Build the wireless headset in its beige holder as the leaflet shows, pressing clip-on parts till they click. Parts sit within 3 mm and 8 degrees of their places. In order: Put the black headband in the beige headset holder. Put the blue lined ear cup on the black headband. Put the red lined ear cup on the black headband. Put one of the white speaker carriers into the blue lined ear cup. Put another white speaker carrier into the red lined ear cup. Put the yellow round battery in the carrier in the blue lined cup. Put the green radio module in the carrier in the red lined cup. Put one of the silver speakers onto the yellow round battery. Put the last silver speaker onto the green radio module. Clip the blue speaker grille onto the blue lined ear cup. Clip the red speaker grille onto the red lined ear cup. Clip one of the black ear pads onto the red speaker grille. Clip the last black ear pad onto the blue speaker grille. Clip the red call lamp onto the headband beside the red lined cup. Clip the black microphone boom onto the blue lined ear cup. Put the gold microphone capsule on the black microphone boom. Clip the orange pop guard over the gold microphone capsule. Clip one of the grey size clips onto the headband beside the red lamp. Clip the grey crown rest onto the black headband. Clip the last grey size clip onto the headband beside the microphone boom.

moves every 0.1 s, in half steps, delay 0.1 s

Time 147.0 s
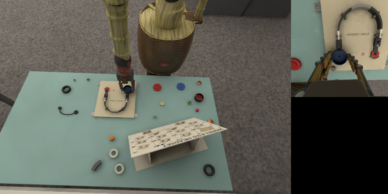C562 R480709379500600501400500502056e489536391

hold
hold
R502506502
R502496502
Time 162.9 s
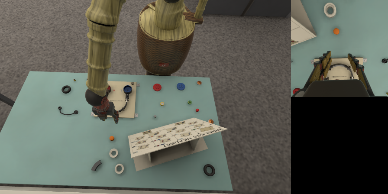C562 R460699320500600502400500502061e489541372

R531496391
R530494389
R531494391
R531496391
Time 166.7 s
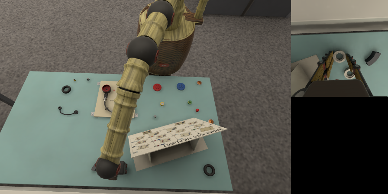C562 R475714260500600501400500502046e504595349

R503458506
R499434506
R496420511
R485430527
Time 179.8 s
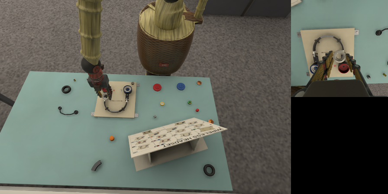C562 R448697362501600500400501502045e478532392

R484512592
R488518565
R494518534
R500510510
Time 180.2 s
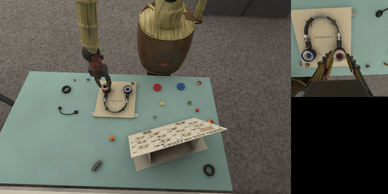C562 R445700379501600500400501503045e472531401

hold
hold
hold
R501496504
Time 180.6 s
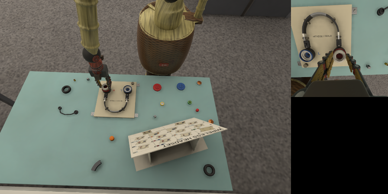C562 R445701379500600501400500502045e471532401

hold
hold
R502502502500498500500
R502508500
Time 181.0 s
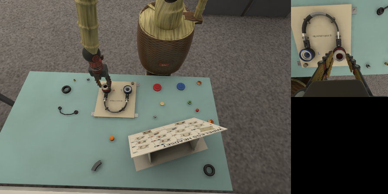C562 R444701379500600501400500502045e471532401

R502510502
R502506502
hold
R500498502
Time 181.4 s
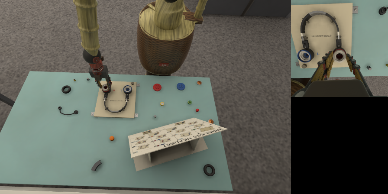C562 R444703379501600501400501502045e470534400

R502498502
R502498500
R504498501
R505498503
hold
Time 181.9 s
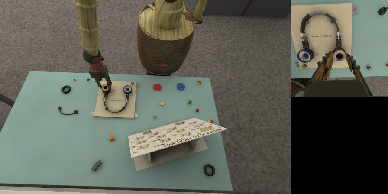C562 R445703379500600501400500502045e470534400

R503498506
R501500504
R500500502
R500502500
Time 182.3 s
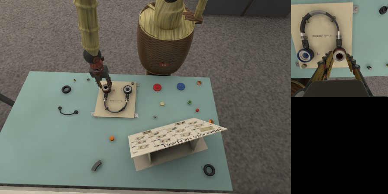C562 R445704380501600501400501502045e470534400

R502500500
hold
hold
hold
R500498502498500500511
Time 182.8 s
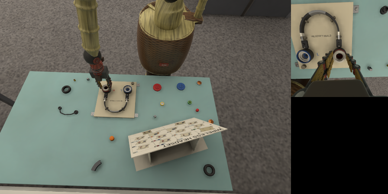C562 R445704379501600501400501502045e469535400

hold
hold
hold
R502496502
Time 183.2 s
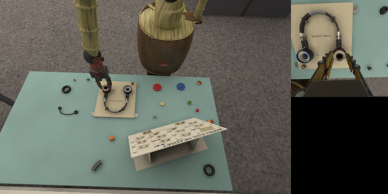C562 R445704379501600500400501502045e469535400

hold
hold
hold
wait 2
R520480498500500500482
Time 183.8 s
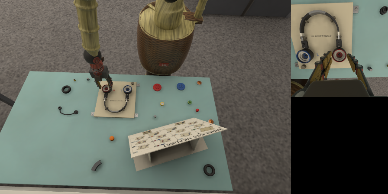C562 R445704379500600500400500502057e469535400

R541466492
R572466483
R597480476
R609490474
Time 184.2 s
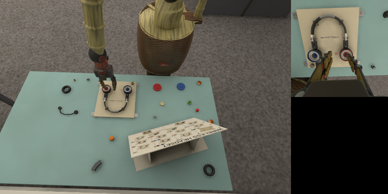C562 R455699377500600500400500502050e475530399

R611496476
R609498474
R611498474
R611498476
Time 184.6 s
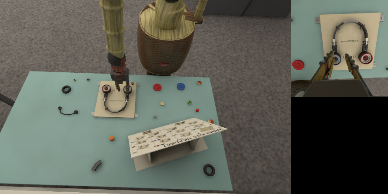C562 R477699371500600501400500502039e488527391

R611498476
R611498474
R611496474
R611498476
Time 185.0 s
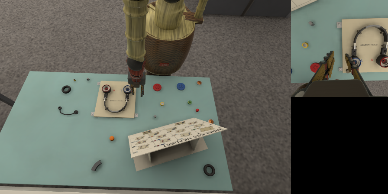C562 R499699366500600500400500502039e504526383

R611498474500502500500
R611498474
R611500474
R606510477
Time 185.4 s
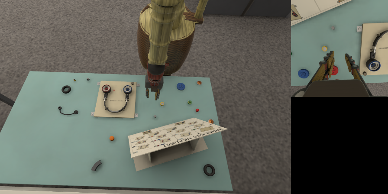C562 R521699360499600501400499503039e522526377

R594524479
R565538486
R535544494
R512530500
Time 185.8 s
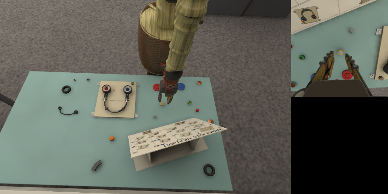C562 R538705357499600501400499502039e538531373

hold
hold
hold
hold
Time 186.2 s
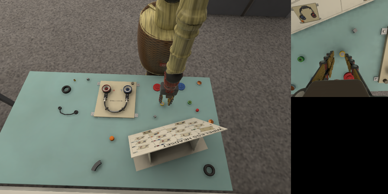C562 R539707356500600501400500503039e539534370

hold
R496500501
hold
hold
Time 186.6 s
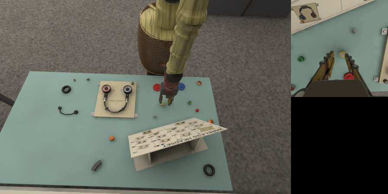C562 R539708356500600501400500502039e539534370

R496496503
hold
hold
R488512502
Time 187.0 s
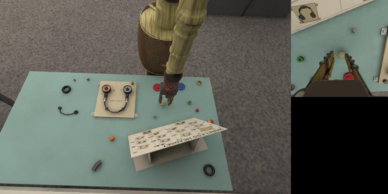C562 R538708356500600501400500502039e538534370

R480526502
R480534504
R490530502
R496516501
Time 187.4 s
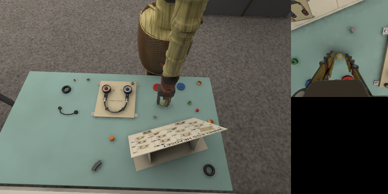C562 R536713356500600501400500502039e536539368

R500504500
hold
R498500500500500500461
hold
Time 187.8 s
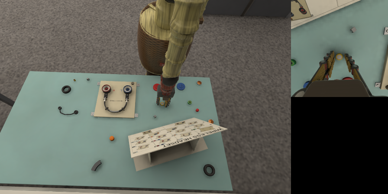C562 R536715356500600500400500502038e536541368

hold
hold
hold
hold
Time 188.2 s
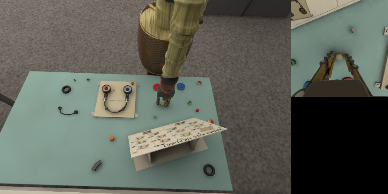C562 R536714356500600500400500502035e536541367

R498500500
hold
hold
hold
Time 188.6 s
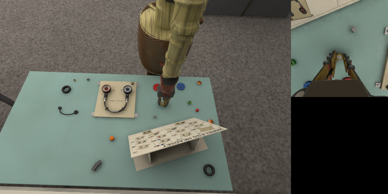C562 R536715356500600500400500502023e536541367

R498486500
R498464500
R496440503
R491430508
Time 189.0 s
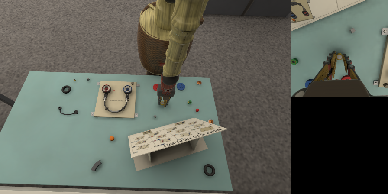C562 R536712356500600500400500502022e536538369

R472436513
R445450522
R419468533
R404482540
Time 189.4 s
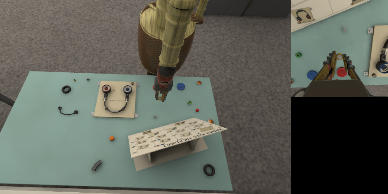C562 R528699359500600500400500502022e531527376

R396492543
R396496541
R396496543
R396496543
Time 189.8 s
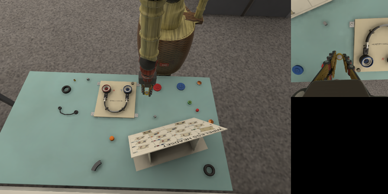C562 R508698367500600500400500502022e515525381

R396498543
R396502541
R409506535
R430514527
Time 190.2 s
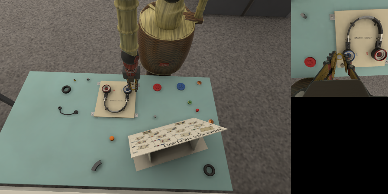C562 R487698376500600500400500502022e497525388

R459518518
R483514509
hold
hold
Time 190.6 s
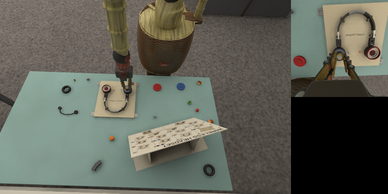C562 R479702379500600501400500502022e488528391

R502498502
hold
hold
hold
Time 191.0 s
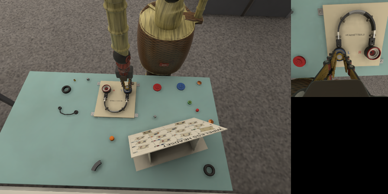C562 R479702379500600501400500502022e488529391

R502496502
R505496503
hold
hold
R502496502
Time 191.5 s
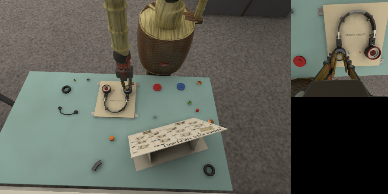C562 R480702379500600501400500502022e488529391

hold
R502498502
R500504502
R501510504
R501510504
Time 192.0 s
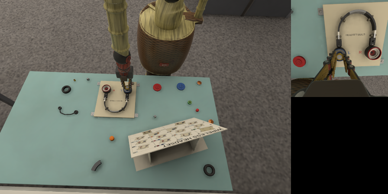C562 R479703379500600501400500502022e488529390

R503506504
R502500502
hold
hold
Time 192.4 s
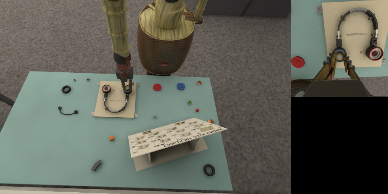C562 R480704379500600501400500502022e487531389

R500496502500498500511
hold
hold
hold
hold
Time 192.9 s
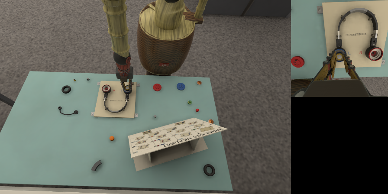C562 R479704379500600501400500502027e487531390

hold
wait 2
R520482498500500500505
R542468494
R573466487
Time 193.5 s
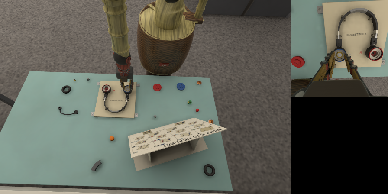C562 R480703379500600501400500502034e488530390

R597478484
R611490482
R612496479
R611500482
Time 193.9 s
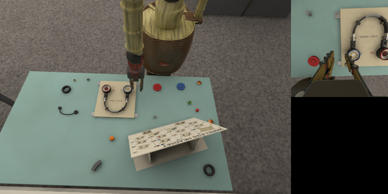C562 R498699375500600501400500502039e503525386

R611498482
R611498482
R610496478
R610494478
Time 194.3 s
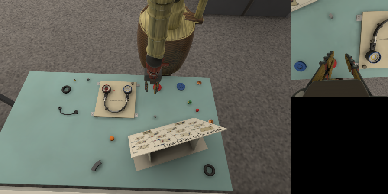C562 R520699372499600501400499502039e522525378

R609494476
R609494476
R609494476
R609492476
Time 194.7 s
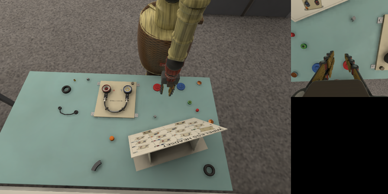C562 R542699368499600501400499502039e542526375

R609494476
R609494474
R609498474
R603506475
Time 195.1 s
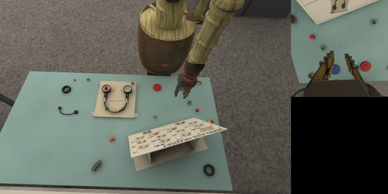C562 R565700364499600501400499502039e562526373

R592518479
R562532485
R533538492
R509528496
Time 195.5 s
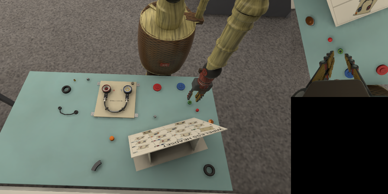C562 R583704360499600501400499501039e577531373

R502508498498502498500
hold
hold
hold
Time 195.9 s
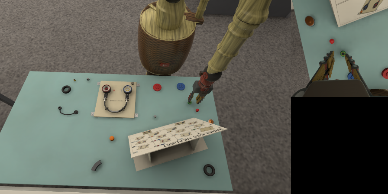C562 R584708360500600501400500502039e579534371

hold
R496498501
hold
hold
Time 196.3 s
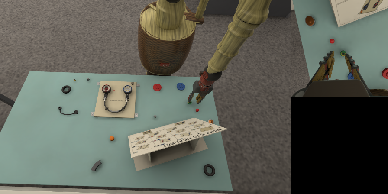C562 R584708360500600500400500502039e579534371

hold
R484512499
R473526499
R475534498
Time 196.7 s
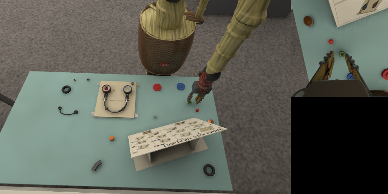C562 R582710359500600501400500502039e578535371

R488528500
R496516503
hold
hold
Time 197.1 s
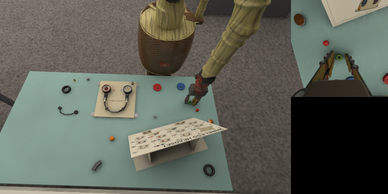C562 R580714359500600500400500502039e577540367

R498502502500500500490
R498502502500500500490e497508515
R498502502500500500490e497508515
hold
hold
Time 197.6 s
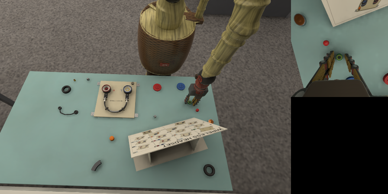C562 R580714359500600500400500502038e577541367

R499502504500500500463
hold
R495500505
hold
